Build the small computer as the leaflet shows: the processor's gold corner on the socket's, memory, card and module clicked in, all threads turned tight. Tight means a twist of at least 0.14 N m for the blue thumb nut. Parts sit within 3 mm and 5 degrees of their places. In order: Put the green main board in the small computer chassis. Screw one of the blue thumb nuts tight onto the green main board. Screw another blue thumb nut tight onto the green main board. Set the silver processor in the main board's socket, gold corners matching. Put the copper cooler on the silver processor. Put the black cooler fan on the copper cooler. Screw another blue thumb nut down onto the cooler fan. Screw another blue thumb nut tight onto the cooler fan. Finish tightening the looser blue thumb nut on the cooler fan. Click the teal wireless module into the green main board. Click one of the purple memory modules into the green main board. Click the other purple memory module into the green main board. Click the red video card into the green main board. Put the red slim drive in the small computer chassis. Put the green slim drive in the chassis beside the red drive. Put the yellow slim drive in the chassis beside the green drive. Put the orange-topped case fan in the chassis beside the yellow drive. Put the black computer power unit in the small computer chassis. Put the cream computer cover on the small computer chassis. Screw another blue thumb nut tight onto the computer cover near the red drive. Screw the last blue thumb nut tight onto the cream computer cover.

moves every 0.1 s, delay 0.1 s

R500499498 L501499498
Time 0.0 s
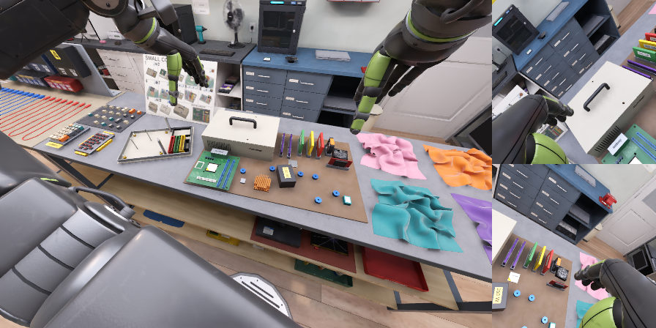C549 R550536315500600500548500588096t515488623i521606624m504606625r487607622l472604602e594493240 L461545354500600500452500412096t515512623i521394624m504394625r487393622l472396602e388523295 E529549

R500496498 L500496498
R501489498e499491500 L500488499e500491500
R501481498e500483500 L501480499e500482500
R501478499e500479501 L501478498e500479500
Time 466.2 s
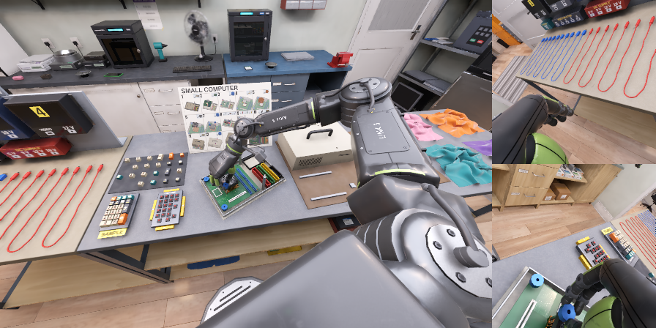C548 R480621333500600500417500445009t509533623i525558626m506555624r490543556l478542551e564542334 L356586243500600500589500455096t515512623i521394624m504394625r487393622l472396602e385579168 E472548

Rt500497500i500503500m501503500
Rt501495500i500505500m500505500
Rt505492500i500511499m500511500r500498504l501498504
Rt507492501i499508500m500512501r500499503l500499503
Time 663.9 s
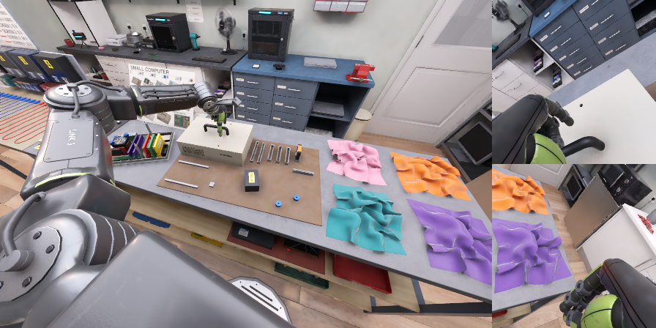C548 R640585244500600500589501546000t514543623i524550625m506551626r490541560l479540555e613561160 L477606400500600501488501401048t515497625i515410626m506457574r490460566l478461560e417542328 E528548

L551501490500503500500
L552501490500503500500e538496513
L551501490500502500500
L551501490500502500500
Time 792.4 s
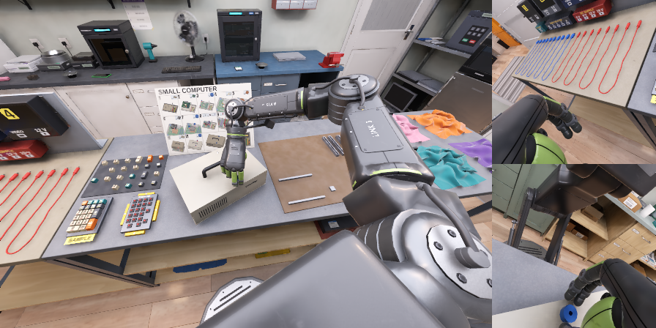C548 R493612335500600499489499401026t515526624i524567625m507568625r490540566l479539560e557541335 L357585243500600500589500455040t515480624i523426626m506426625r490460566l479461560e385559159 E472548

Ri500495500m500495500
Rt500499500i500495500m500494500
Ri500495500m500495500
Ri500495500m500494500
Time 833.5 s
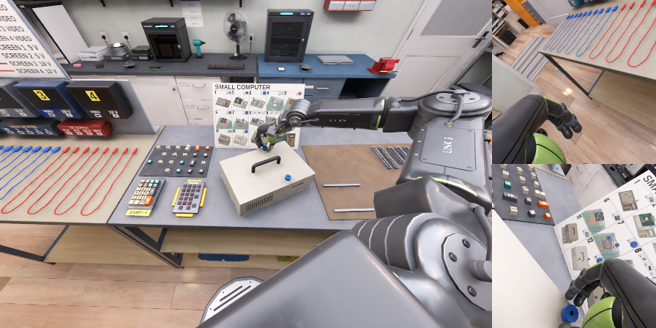C548 R518612374500600499432501573023t515527624i523566625m507566625r490540566l479539559e596542318 L357585244500600500589500455040t515480624i523426626m506426625r490460566l479461560e385559159 E472548

Rt500499500i500496500m500495500
R501499499500501500500i500496500m500495500
R501499499500502500500i500496500m500495500
Ri500495500m500499500
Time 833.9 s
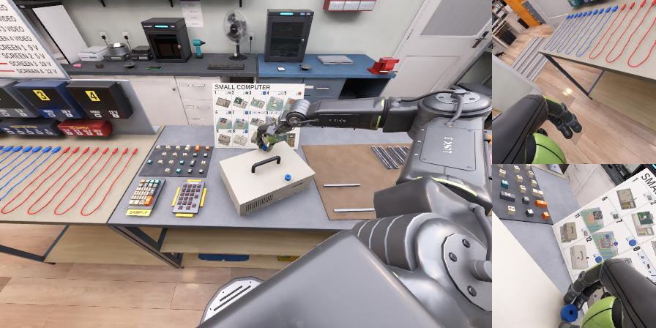C548 R518612374500600499434501575018t515527624i523561625m507560626r490540566l479539559e596542318 L357585244500600500589500455040t515480624i523426626m506426625r490460566l479461560e385559159 E472548

R501499499500503500500
R501499499500513500500i500495500
R501500499500525500500t500505499i500498499m500496498e496504504
R501500499500536500500t501510498i499496498m499493497r500500497l500500498e490509509
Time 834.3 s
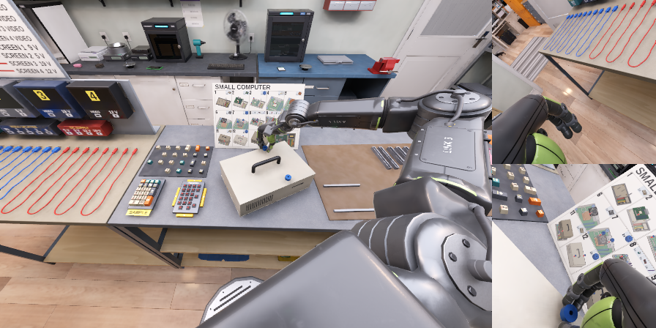C548 R518612374500600499446501584017t515527624i524558626m507560626r490540566l479539559e595542318 L357585243500600500589500455040t515480624i523426626m506426625r490460566l479461560e385558159 E472548

R502500499500545500500t501511497
R502499499500548500500t501511497i499495498m499493497r500500497l501500497
R502499499500548500500t501512497i499494498m500492497r500500497
R502499500500549499500t501513497i498492498r500500497l501500498
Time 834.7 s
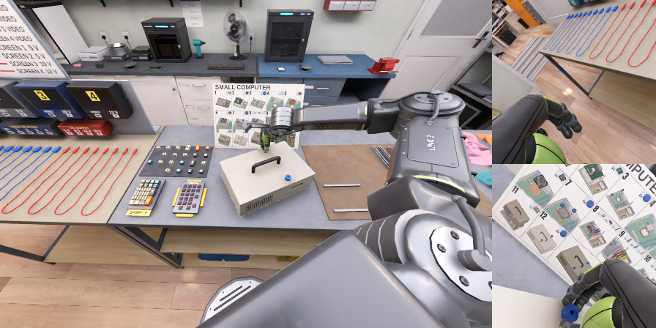C548 R519612374500600499510501600013t515530624i524558625m506559625r490540563l479539557e585544326 L357585243500600500589500455040t515480624i523426626m506426625r490460566l479461560e385559159 E472548

R502499499500549499500t501515496i498492497m500491496r500500497l500500498e456495521
R502499498500549500500r500500497l500500498
R502499498500549500500l500500498e460499514
R502499498499548499500r500501497l500501498
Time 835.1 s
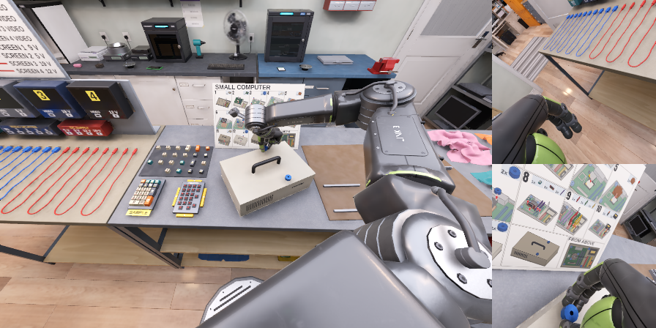C548 R519612374500600500575500566012t515530624i524557625m506558625r490540560l479540554e567543333 L357585243500600500589500455040t515480624i523426626m506426625r490460566l479461560e385559158 E472548

R501499498499548499500e464498508
R501499498500548500500e464492506
R501498498501548500500r499501499l500501498e468494504
R501498498500548500500e472500503
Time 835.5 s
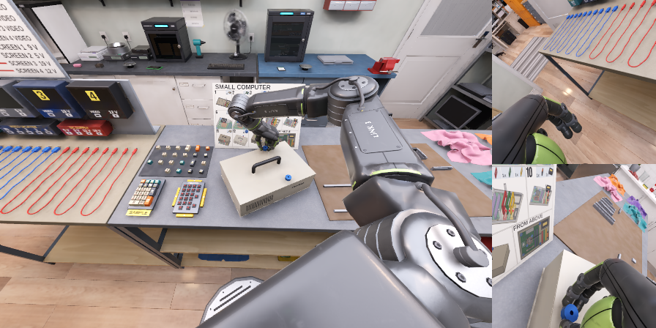C548 R519612374500600500600500498012t515530624i524557625m506558625r490541557l479541552e553541336 L357585243500600500589500455040t515480624i523426626m506426625r490460566l479461560e385559158 E472548

R501499498500548500500
R500499498500548500500t502515495r500501499e483509501
R500498498500547501500
R500498499500541501500
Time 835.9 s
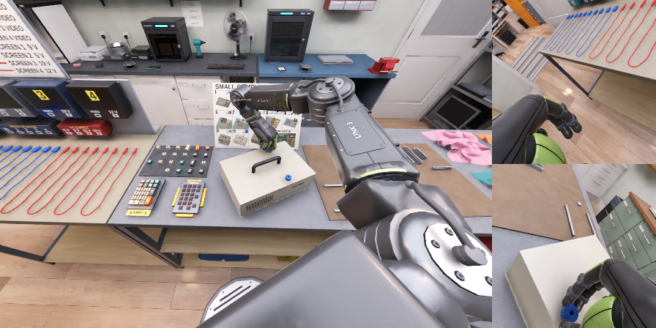C548 R519612373501600499572499431012t515530624i524557625m506558625r490542556l478541551e545544336 L357585243500600500589500455040t515480624i523426626m506426625r490460566l479461560e385559158 E472548

R501499499500534500500
R501498499500519500500
R501498499500506500500t501512497i498494498m499493497r500501500
Rt501510498i499495499m499494498
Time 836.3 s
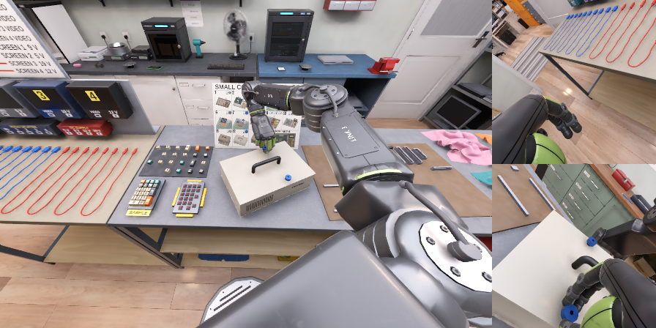C548 R519612373501600499539499408012t515530624i524557625m506558625r490542556l478541551e545547336 L357585243500600500589500455040t515480624i523426626m506426625r490460566l479461560e385559158 E472548

hold
Rt501508498i499496499m500496498
R501499499501499501500t500503499i499499499m500499499
R501499499501497501500t500499500i500501500m500501500
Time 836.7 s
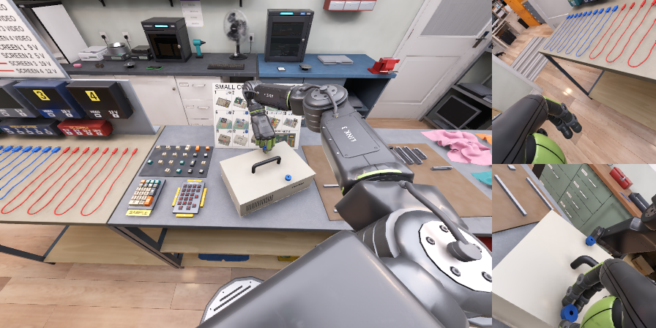C548 R519612373501600499539499408013t515529624i524558625m506558626r490543556l478541551e546547337 L357585243500600500589500455040t515480624i523426626m506426625r490460566l479461560e385559158 E472548

R500499499500487500500t500497500i500503500m500503500
R501499499500475500500t500495500i500505500m500505500
R501499499500463500500t500494500i500509500m500510500r500498503l500500503
R502499500500455500500t500499500m501507500r500499503l500499503
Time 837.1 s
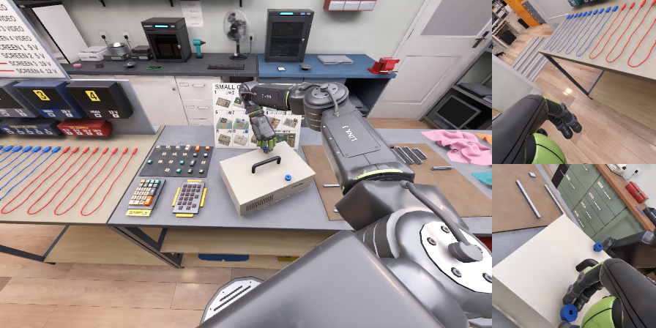C548 R519612373500600500563500422022t515525624i524562625m506563626r490543556l478541551e546545336 L357585243500600500589500455040t515480624i523426626m506426625r490460566l479461560e385559158 E472548

R502499500500452500500i500504500r500498506l501498506
R502499500500451500500l500499504
R502499500500452500500l500500503e516484497
R502499500500452500500r500500502l500500502
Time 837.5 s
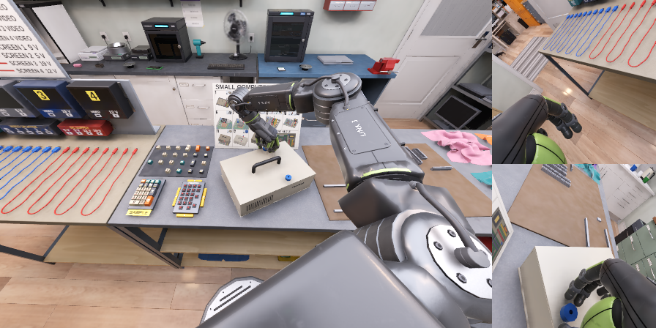C548 R519612374500600499599500485028t515525624i524568625m507568626r490541562l478540557e552538336 L357585243500600500589500455040t515480624i523426626m506426625r490460566l479461560e385559158 E472548

R501499500500453500500r500500502
R501499501500452500500r500500502
R501500500500452500500r500500502l500500501
R501500500500452500500e540502489
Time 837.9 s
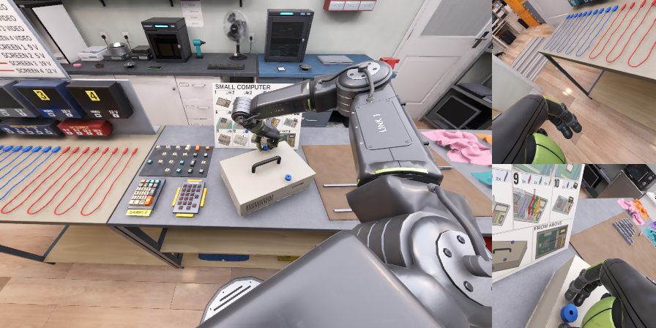C548 R519612374500600499583500556028t515525624i524568625m507568626r490541565l478540558e565534333 L357585243500600500589500455040t515480624i523426626m506426625r490460566l479461560e385559158 E472548

R501499500500452500500
R500499500500452501500e546514483
R500500500500451501500l501499501
R501500500500452501500
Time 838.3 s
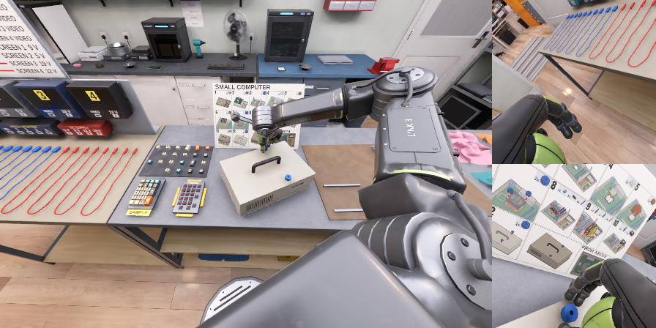C548 R519612374501600499523501597028t515525624i524568625m507568626r490541566l478540559e584539326 L357585243500600500589500455040t515480624i523426626m506426625r490460566l479461560e385559159 E472548

R501499499500454501500
R501499499500456501500
R501499500500460501500
R501499501500465501500
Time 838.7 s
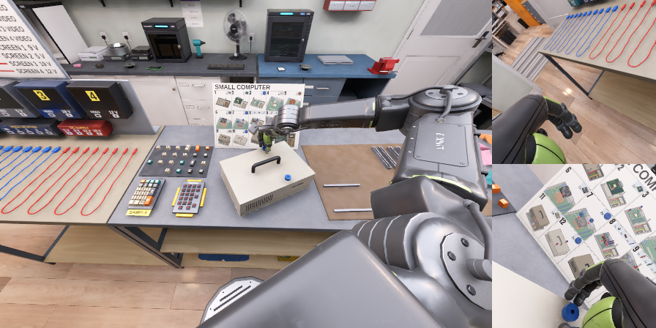C548 R518612374501600499454501589027t515525624i524568625m507568626r490541566l479539560e595541319 L357585244500600500589500455040t515480624i523426626m506426625r490460566l479461560e385559159 E472548

R501498501500478501500
R500498501500491501500
hold
hold
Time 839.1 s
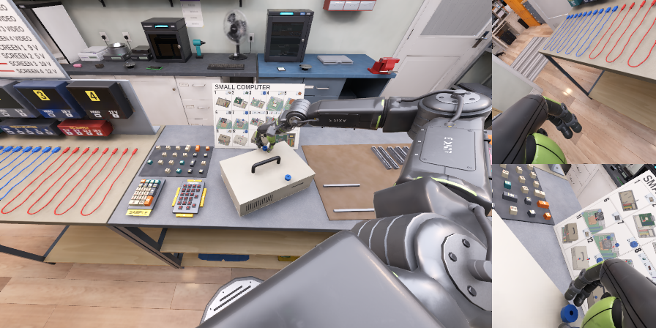C548 R518612374500600499431501573027t515525624i524568625m507568626r490541566l479539560e596542318 L357585243500600500589500455040t515480624i523426626m506426625r490460566l479461560e385559159 E472548

R501499499500501500500t500503500i500496500m500496500
R501499499500502500500t500505500i500495500m500494500
R501499500500502500500i500495500
R501499500t500499500i500495500m500494500
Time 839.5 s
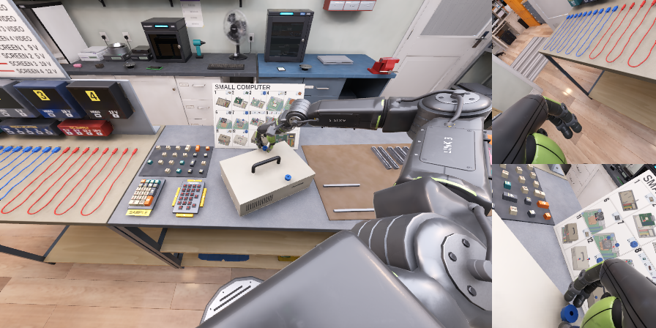C548 R518612374500600499433501574021t515528624i524564625m507564626r490541566l479539560e596542318 L357585244500600500589500455040t515480624i523426626m506426625r490460566l479461560e385559159 E472548

R501499500500502500500i500495500m500494500
Ri500495500m500494500
R500499499500501500500i500494500m500494500
R501499499500503500500i500494500m500499499
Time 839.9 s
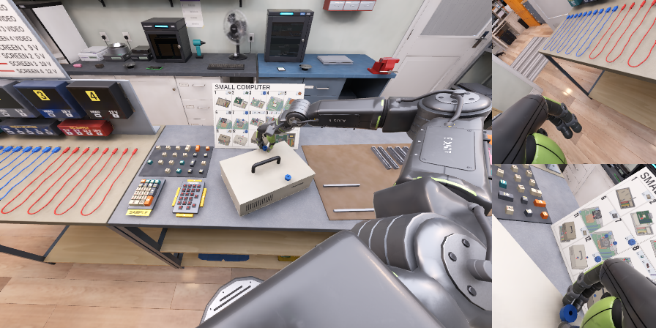C548 R518612374500600499434501575017t515526624i524559626m507558626r490541566l479539560e596542318 L357585243500600500589500455040t515480624i523426626m506426625r490460566l479461560e385559159 E472548

R501500498500513500500t500507499i499497499m499496498l500500499
R501500498500525500500t501515496i498496497m499494496r500500497l500500498
R502500498500537500500t502519495i498493496m499490495l501500497e489506509
R502500499500545500500t502517495r500500497
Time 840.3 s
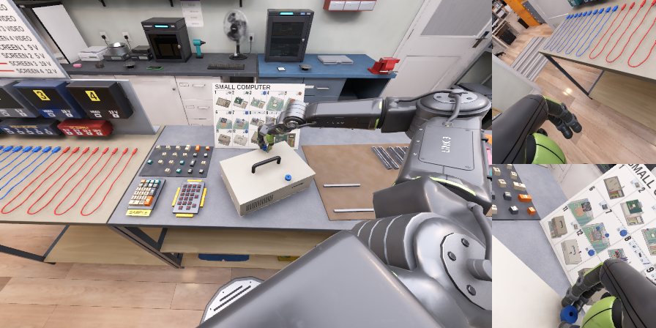C548 R518612374500600499457501590014t515529624i524557625m506558626r490541564l479539558e594543320 L357585243500600500589500455040t515480624i523426626m506426625r490460566l479461560e385559159 E472548

R502499499500548500500t502515496m499489495r500500497l501501497
R501499499500548499500r500500497
R501499499500549499500r500500497l500500498
R502499498500549499500r500500497l500500498
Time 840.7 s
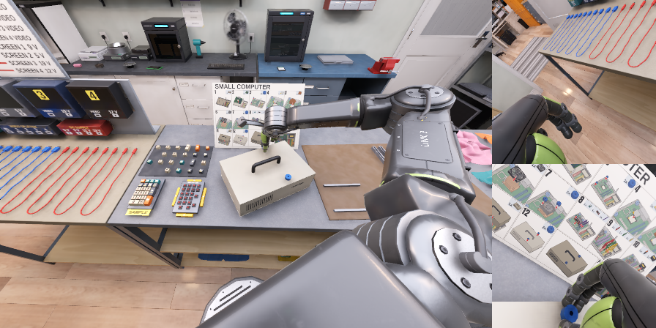C548 R519612374500600499528501596013t515529624i524557625m506558626r490540561l479540555e580542328 L357584244500600500589500455040t515480624i523426626m506426625r490460566l479461560e385558159 E472548

R502499498500549499500e459496517
R501499498500548500500r500501497l500501498
R501499498500548500500
R501499498499548500500e463501509
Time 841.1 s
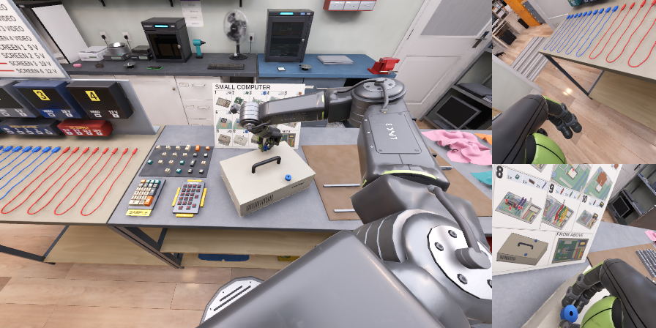C548 R519612374500600500586500551013t515529624i524557625m505557625r491541558l479540553e564543334 L357585243500600500589500455040t515480624i523426626m506426625r490460566l479461560e385559158 E472548

R500499498499548500500t501515496m500491496r499501499l500501499e464493506
R500499498500548500500e466492504
R500498499500548500500
R500498498500548500500i498492497r500502499l500501499e478506502
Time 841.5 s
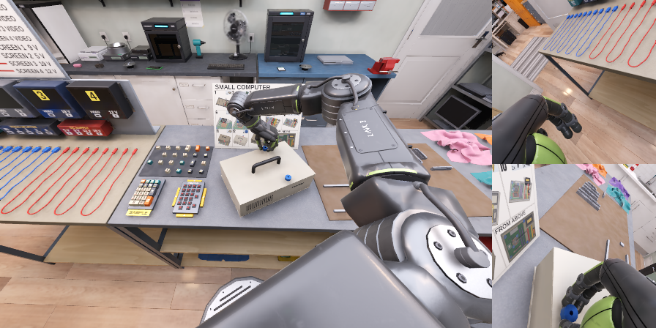C548 R519612374500600500598500480012t515530624i524557625m506557626r490542556l478541551e550541336 L357585243500600500589500455040t515480624i523426626m506426625r490460566l479461560e385559158 E472548

R500499499500549500500
R500499499500547500500
R500499499500541501500
R500499499501533501500
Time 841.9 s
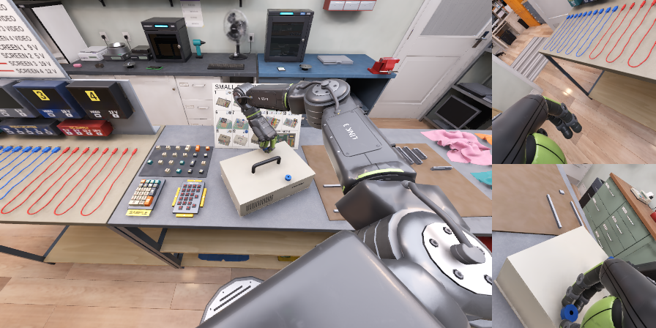C548 R519612373501600499560499420012t515530624i524557625m506557626r490543556l478542551e545546337 L357585243500600500589500455040t515480624i523426626m506426625r490460566l479461560e385559158 E472548

R500499499501520500500
R500499499500506500500
Rt502512497i498493498m500491496
Rt502513496i498492497
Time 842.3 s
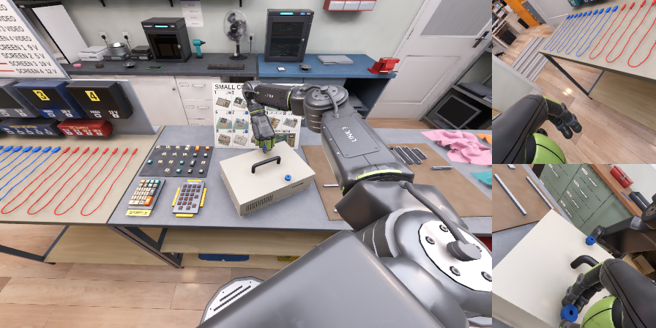C548 R519612373501600499538499408012t515530624i524557625m506557626r490544556l478542551e545548337 L357585243500600500589500455040t515480624i523426626m506426625r490460566l479461560e385559158 E472548

Rt501510497i498494498m500493497
Rt500504499i499498499m500498499
R501499500500497500500t500499500i500501500m500501500
R501499500500486500500t500497500i500503500m500503500
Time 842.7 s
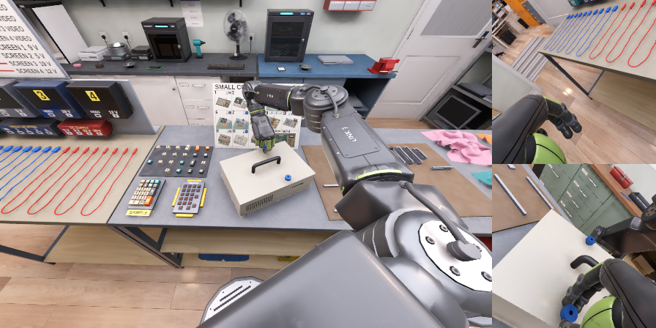C548 R519612373501600499539499408014t515529624i524558625m506558626r490544556l478542551e545548337 L357585243500600500589500455040t515480624i523426626m506426625r490460566l479461560e385559158 E472548

R501499499500474500500t500495500i500505500m500504500e497490499
R501499499500463500500t499493500i500510499m500510499r500498504l500498504
R502499500500455500500t500498500m500508499r500499503l500499503
R503499500500453500500t500502500i500505500r500498507l501498506
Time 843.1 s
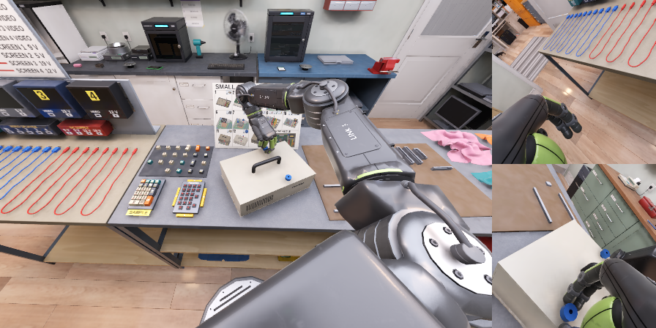C548 R519612373501600499575499434028t515523624i524566625m506566625r490542558l478541553e546542336 L357585243500600500589500455040t515480624i523426626m506426625r490460566l479461560e385559158 E472548

R503499500500451500500m500501500r500499504l501500503
R502499500500451500500i500499500r500500504l500500503
R501499500500451500500i500499500m500499500r500500502l500500502
R501499500500453500500r500500502
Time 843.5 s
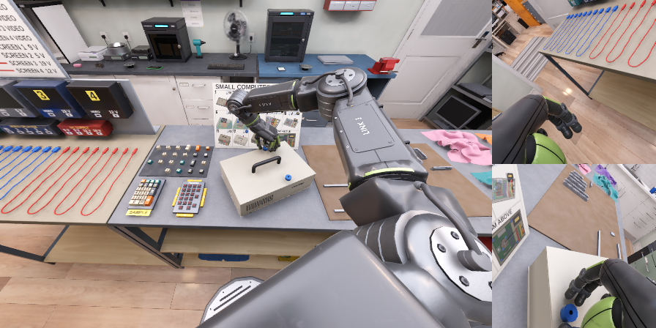C548 R519612374501600499600499504027t515526624i524568625m506569625r490541563l478540557e554536335 L357585243500600500589500455040t515480624i523426626m506426625r490460566l479461560e385559158 E472548

R501499501500452500500e528488493
R501500500500451501500r500500502l500500501e536495491
R501500500500451501500r500499501
R501499500500453500500r500499501e542507487
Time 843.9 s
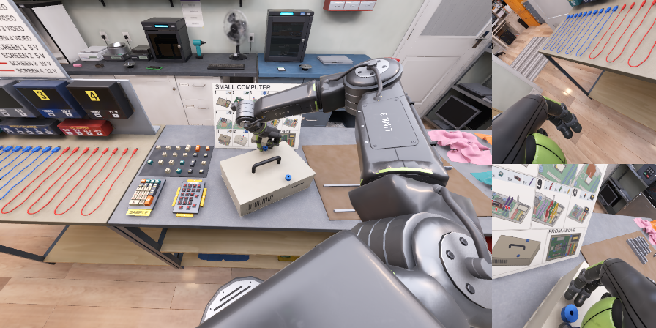C548 R519612374500600499571501571027t515526624i524568625m506568625r490541565l478540559e569534331 L357585243500600500589500455040t515480624i523426626m506426625r490460566l479461560e385559159 E472548

R501499500500452500500l501499501e544515484
R500499500500452501500
R501500500500452501500
R501499500500454501500
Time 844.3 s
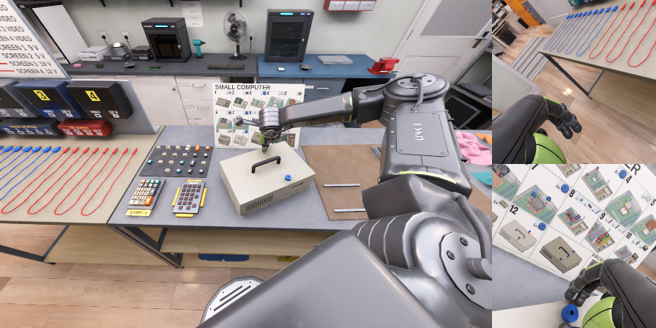C548 R518612374501600499504501600027t515526624i524568625m506568625r490540566l479539560e588539323 L357585243500600500589500455040t515480624i523426626m506426625r490460566l479461560e385559159 E472548

R501499500500456501500
R501499500500459501500
R501499500500465501500
R501499500500478501500
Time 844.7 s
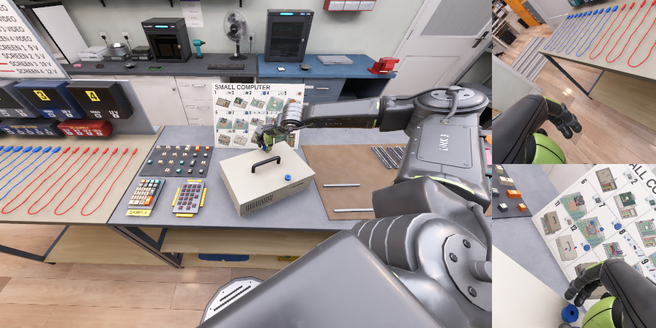C548 R518612374501600499442501582027t515526624i524568625m506568625r490540566l479539560e595541318 L357585244500600500589500455040t515480624i523426626m506426625r490460566l479461560e385559159 E472548

hold
R501499500500499500500
hold
Rt500503500i500497500m500497500
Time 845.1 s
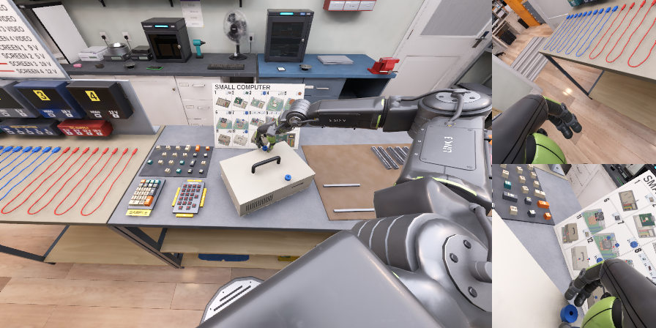C548 R518612374501600499432501573026t515526624i524568625m506568625r490540566l479539560e596541318 L357585244500600500589500455040t515480624i523426626m506426625r490460566l479461560e385559159 E472548

Rt500504500i500496500m500496500
R501499500500501500500t500504500i500496500m500496500
Rt500499500i500496500m500496500
R501499500500502500500i500496500m500496500
Ri500496500m500496500
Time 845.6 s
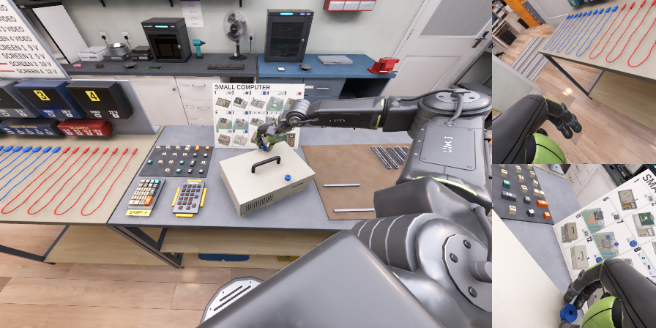C548 R518612374501600499433501574020t515527624i524563625m506562625r490540566l479539560e596541318 L357585244500600500589500455040t515480624i523426626m506426625r490460566l479461560e385559159 E472548

R500499499500501500500i499495500m500496500
R500499499500501500500i499495500m500496500
R501499499500502500500i500495500m500496500
R501499499500511500500i500501500m500495500
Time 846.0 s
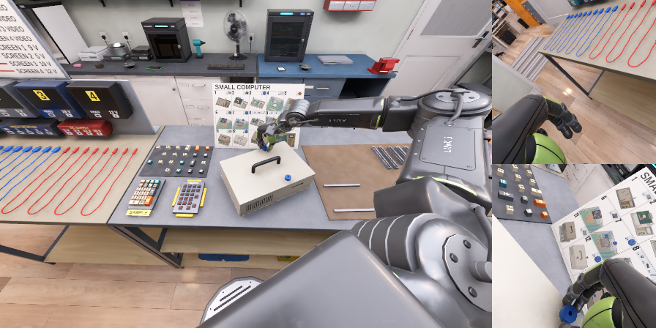C548 R518612374501600499435501576017t515526624i524558626m506558625r490540566l479539560e596541318 L357585243500600500589500455040t515480624i523426626m506426625r490460566l479461560e385559159 E472548

R502500498500523500500t500504499i500498499m500499499
R502500498500534500500t501511498i499495498m500497498r500500498l500500498e494507506
R501500498500544500500t502516496i498491497m500493496r500500497
R501500499500548500500t502517496i498490497m500490496r500500497l501500497
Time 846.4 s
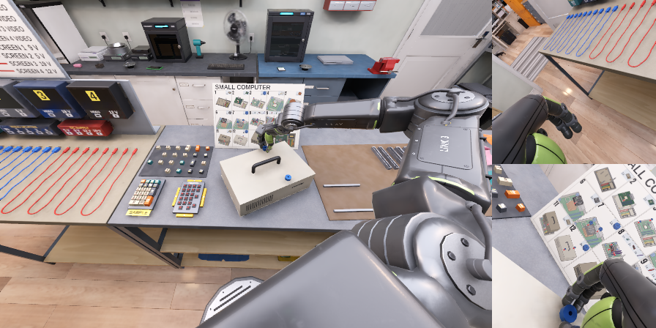C548 R519612374500600499469501595014t514528624i524558625m506558626r490540565l479539559e592543321 L357585243500600500589500455040t515480624i523426626m506426625r490460566l479461560e385559159 E472548

R501499499500549500500r500500497
R501499499500549499500t503516496r500500497l501501497
R501500499500549499500m499491495r500500497
R501500498500548500500r500500497l500500498e457496518
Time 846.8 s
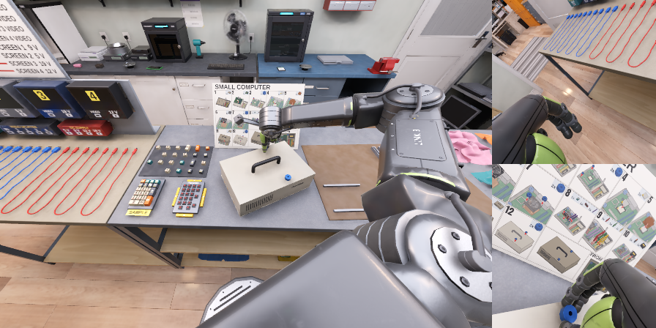C548 R519612374500600500542500591013t514528624i524556625m507557626r490540561l479539555e577542330 L357585244500600500589500455040t515480624i523426626m506426625r490460566l479461560e385558159 E472548

R501499498500548500500t504517495i498493497r500500497l500500498
R501499498499549499500
R501500498499549500500e464503509
R500499498499549500500i498492497r499501498l500501498e465495506
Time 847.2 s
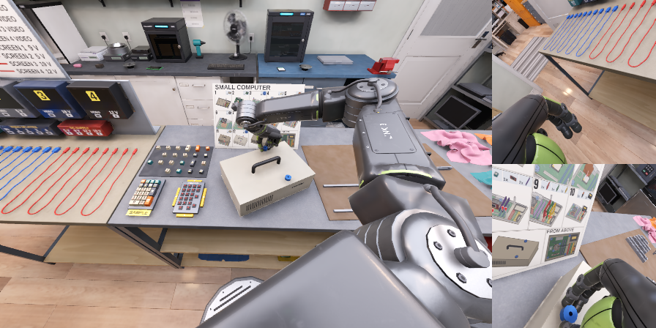C548 R519612374500600500592500538013t515528624i524557625m507557625r491540558l479540553e560543335 L357585243500600500589500455040t515480624i523426626m506426625r490460566l479461560e385559159 E472548

R500499498499548500500e465494505
R500499499500548500500e471499503
R500499499500548500500r500502499l500501499
R500499499500548500500
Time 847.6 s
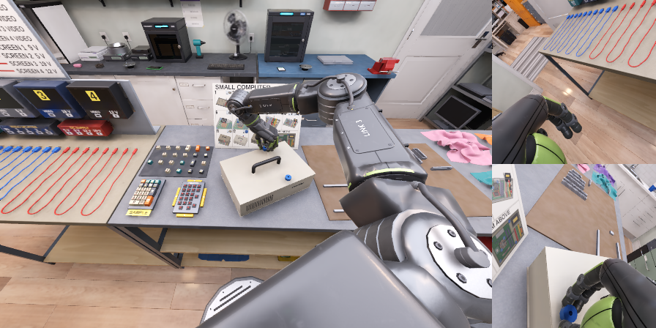C548 R519612374501600500594499466013t515529624i524557625m507558625r490541556l479541551e548543336 L357585243500600500589500455040t515480624i523426626m506426625r490460566l479461560e385559158 E472548

R500499499500548501500
R500499499500543501500
R500499500500537501500
R501499500500522500500
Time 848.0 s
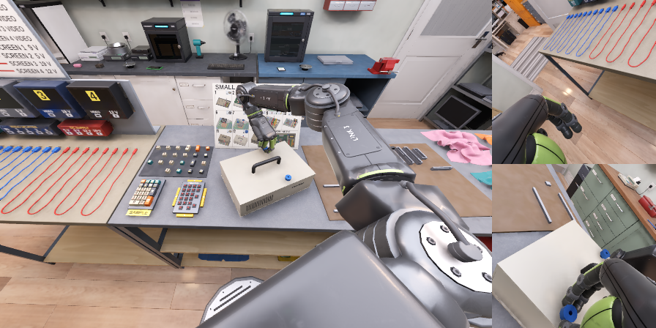C548 R519612373501600499551499414013t515529624i524557626m507558625r490542556l478541551e546548337 L357585243500600500589500455040t515480624i523426626m506426625r490460566l479461560e385559158 E472548

R501499500500508500500
hold
hold
Rt502513496i498492497m499492496r500501500
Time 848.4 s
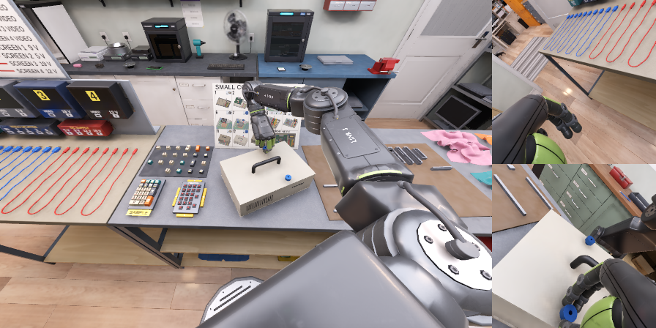C548 R519612373501600499538499408013t515529624i524558626m507558625r490542556l478541551e546549337 L357585243500600500589500455040t515480624i523426626m506426625r490460566l479461560e385559158 E472548

R501499500500496501500t501506499i499497499m499497499
R501499500500486501500t500499500i500501500m500501500r500499500
R502499500501475500500t500497500i500502500m501503500r500499500
R502499500501463500500t500495500i500504500m501505500
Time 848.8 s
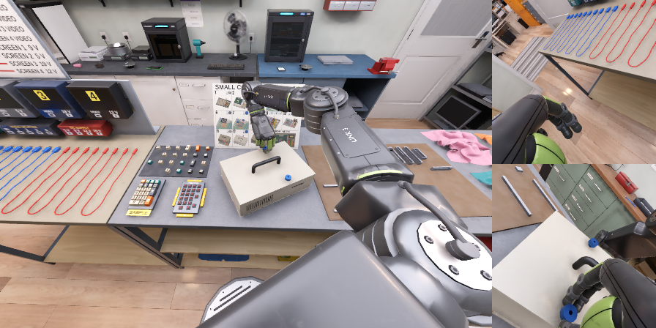C548 R519612373500600499552499414016t516528624i524560626m506559625r490542556l478541551e546547337 L357585243500600500589500455040t515480624i523426626m506426625r490460566l479461560e385559158 E472548

R502499500500455500500t500494500i500509499m500510500r500499504l500499503
R502499500500452499500t500499500i500509499m499509500r500499503e507484499
R502499500500452500500i500505500m499504500r500499507l501498506
R502499500500452500500t499503500i500501500
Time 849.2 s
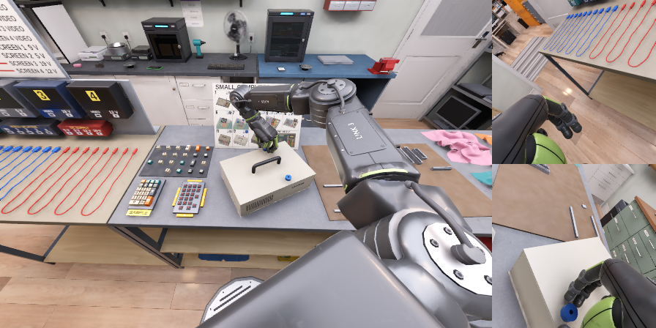C548 R519612374500600500594500466030t516524624i524569625m506569625r490541559l478540553e550541336 L357585243500600500589500455040t515480624i523426626m506426625r490460566l479461560e385559158 E472548

R502499500500452500500i500499500l500500503
R501499500500452500500i500499500r500500502l500500502
R501499500500451500500r500500502l500500502
R501499500500451500500
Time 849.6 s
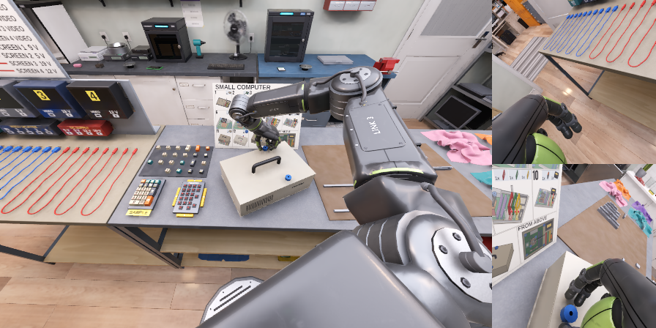C548 R519612374500600500592500540027t515526624i524568625m506568625r490540564l478539558e562536334 L357585243500600500589500455040t515480624i523426626m506426625r490460566l479461560e385559158 E472548

R501500500500452500500e534493489
R500500499500452500500r500500501e541503486
R500499499500453500500
R501500500500452500500
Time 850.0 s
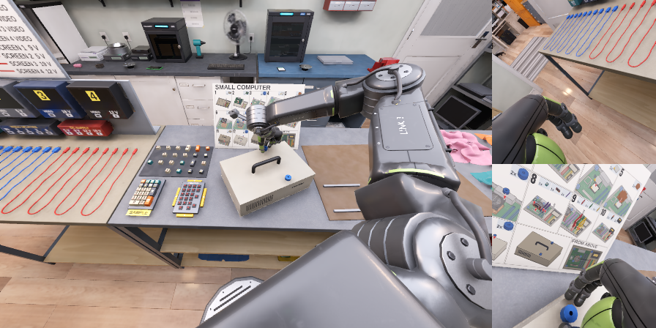C548 R519612374501600499540500591027t515526624i524568625m506568625r490540566l478539559e579537328 L357585243500600500589500455040t515480624i523426626m506426625r490460566l479461560e385559159 E472548

R500499500500452501500e539511479
R501499500500453501500
R501499500500455501500
R501499500499460501500
